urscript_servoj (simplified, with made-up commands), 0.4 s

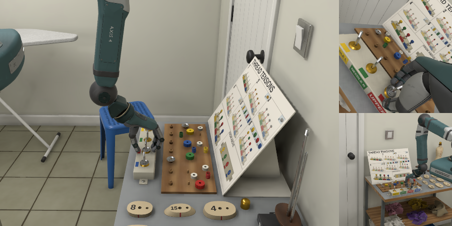R joints 1 66 125 -48 0, 469 12 44, 0 0 -100, 100 -1 0, 34, tips 15 22 124, 21 72 126, 4 72 126. Torso joints 819. Camera 329 -836 615, 22 86 -46, 97 -25 0
servoj([0.0090, 1.1484, 2.1804, -0.8299, 0.0010])
rq_move(164)
set_thumb([0.015, 0.022, 0.124])
set_index([0.021, 0.072, 0.126])
set_middle([0.004, 0.072, 0.126])
set_torso([0.819])

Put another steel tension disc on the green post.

servoj([0.0092, 1.0906, 2.2191, -0.8111, 0.0008])
rq_move(162)
set_thumb([0.015, 0.021, 0.124])
set_middle([0.004, 0.071, 0.126])
